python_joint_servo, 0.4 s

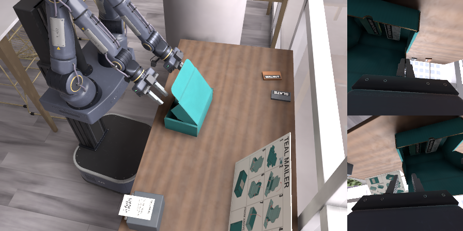R joints -84 40 -65 135 26 -9 7, 436 -103 188, 72 -3 -69, 10 99 6, 36. L joints -68 48 -54 130 12 -19 23, 480 99 150, 75 2 -66, -9 99 -7, 2. Torso joints 522. Base. Camera 810 -831 1112, -25 56 -79, 93 36 -5
right.servo_j([-1.462, 0.696, -1.140, 2.363, 0.458, -0.151, 0.128])
right.gripper.move(0.036)
left.servo_j([-1.185, 0.835, -0.940, 2.274, 0.209, -0.331, 0.396])
left.gripper.move(0.002)
torso.move(0.522)
base.move(0.000, 0.000, 0.000)

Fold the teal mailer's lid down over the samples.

right.servo_j([-1.682, 0.738, -1.455, 2.038, 0.401, 0.552, 0.085])
right.gripper.move(0.090)
left.servo_j([-1.180, 0.828, -0.936, 2.270, 0.204, -0.317, 0.395])
left.gripper.move(0.000)
